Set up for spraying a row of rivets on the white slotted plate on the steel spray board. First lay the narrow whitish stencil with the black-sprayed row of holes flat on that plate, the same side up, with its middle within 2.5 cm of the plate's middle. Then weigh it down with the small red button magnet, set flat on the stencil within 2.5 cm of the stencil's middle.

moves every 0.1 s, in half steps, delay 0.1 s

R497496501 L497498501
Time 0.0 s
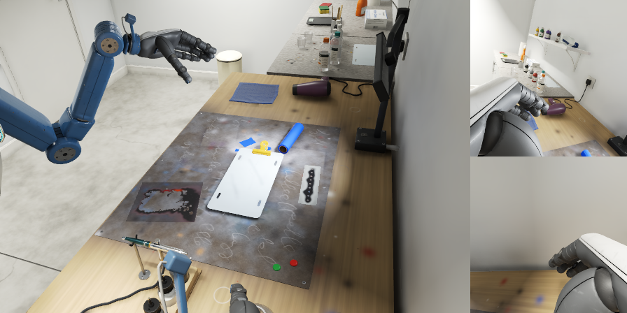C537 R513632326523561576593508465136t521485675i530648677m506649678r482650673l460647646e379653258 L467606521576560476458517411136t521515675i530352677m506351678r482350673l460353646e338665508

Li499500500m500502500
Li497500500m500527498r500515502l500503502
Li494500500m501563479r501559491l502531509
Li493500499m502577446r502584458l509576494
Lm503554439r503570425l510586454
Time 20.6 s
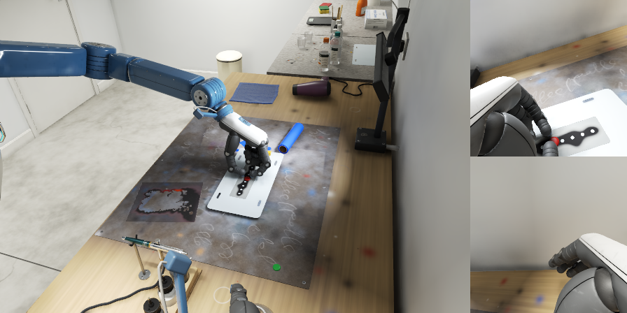C537 R513632326523561576593508465136t521485675i530648677m506649678r482650673l460647646e379653258 L501671458495594467403503523002t524452654i526418657m509438598r486442587l470443578e378604540

L488430502500482500500t499510500i498489499r500502504l500500502
L481420499500478500500t499511502i498489500m500500503r500500503l500500502
L474418501500476500500t499510503i499490500m500499503r500500503l500500502
L470426499500478500500t499505500l500500502
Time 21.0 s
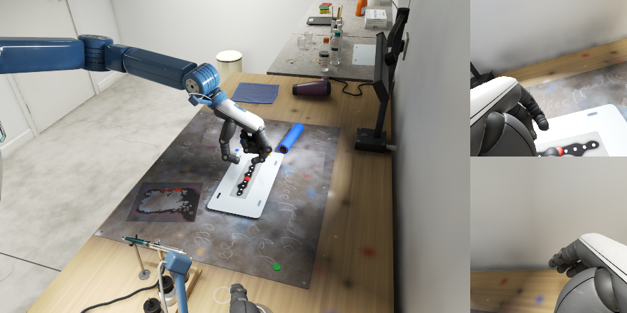C537 R513632326523561576593508465136t521485675i530648677m506649678r482650673l460647646e379653258 L500658458499594467401504512019t524463655i524406656m509439603r486444591l469443581e376598544

L470438499500482500500r499500502l500501502
L475458499501488503500t500499498
L481472499501492503500m500500501l501501501e500484504
L489484500499496502500l501501501e504488501
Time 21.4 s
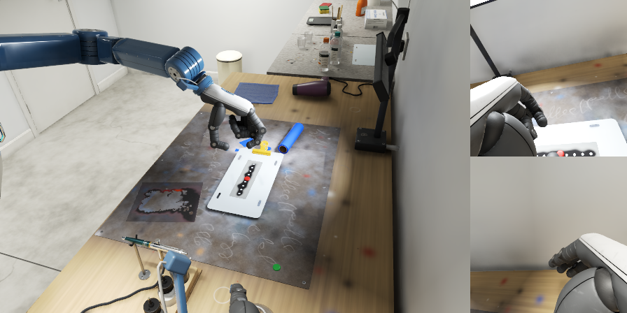C537 R513632326523561576593508465136t521485675i530648677m506649678r482650673l460647646e379653258 L495647458504594467400505500028t523468655i524399657m509438605r486443594l469443583e373594547

hold
L497498501
hold
hold
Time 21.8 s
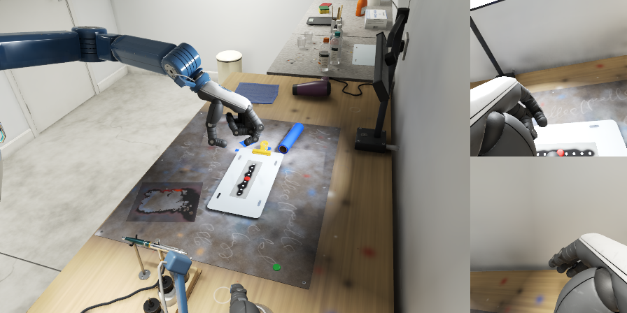C537 R513632326523561576593508465136t521485675i530648677m506649678r482650673l460647646e379653258 L494644458504594467400504497027t523467654i524399657m509438606r486443594l470444584e373593548

hold
hold
hold
L498500499
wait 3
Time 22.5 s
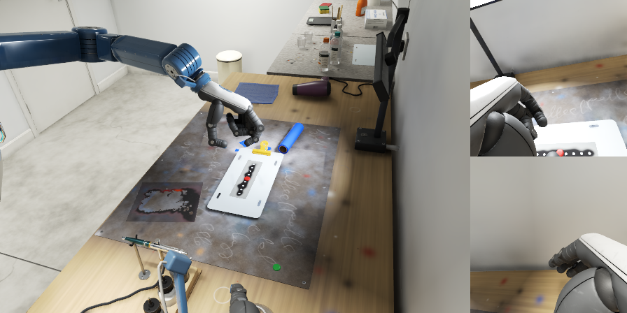C537 R513632326523561576593508465136t521485675i530648677m506649678r482650673l460647646e379653258 L494645458504594467400503497027t523467654i524399657m509438606r486443594l470444584e373593548

hold
hold
hold
hold
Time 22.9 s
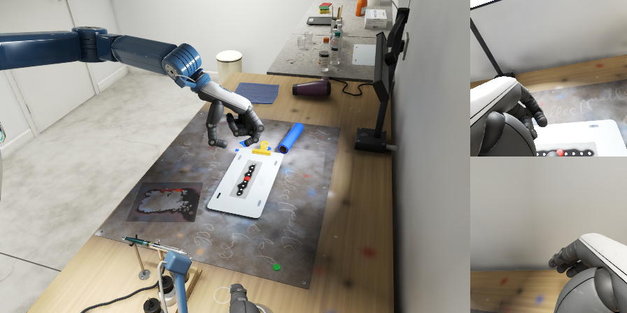C537 R513632326523561576593508465136t521485675i530648677m506649678r482650673l460647646e379653258 L494645458504594467400503497027t523467654i524399657m509438606r486443594l470444584e373593548

hold
hold
hold
hold
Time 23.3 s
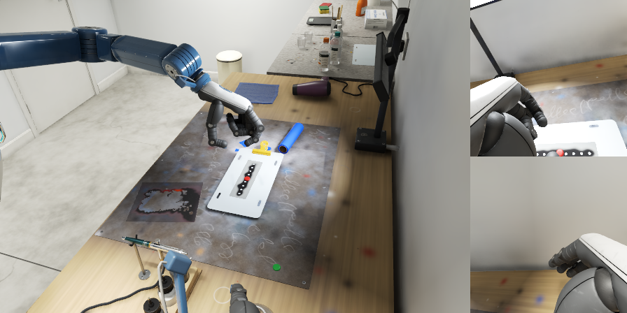C537 R513632326523561576593508465136t521485675i530648677m506649678r482650673l460647646e379653258 L494645458504594467400503497027t523467654i524399657m509438606r486443594l470444584e373593548

done
